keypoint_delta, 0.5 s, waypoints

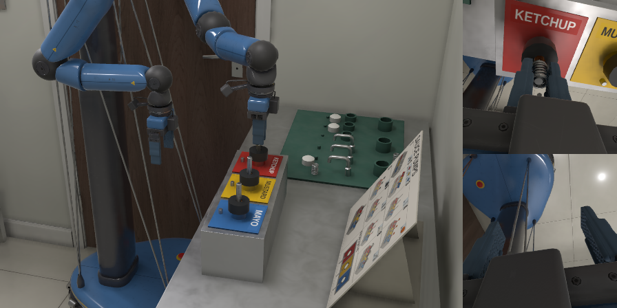R -193 833 1579, 0 100 0, -25 0 -97, 94. L 78 718 1444, 0 100 0, -22 0 -98, 19. Base. Camera 925, 0 47 88, 100 -1 0

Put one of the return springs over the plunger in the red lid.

R500500500 L500515500497499485504500514 B500500500
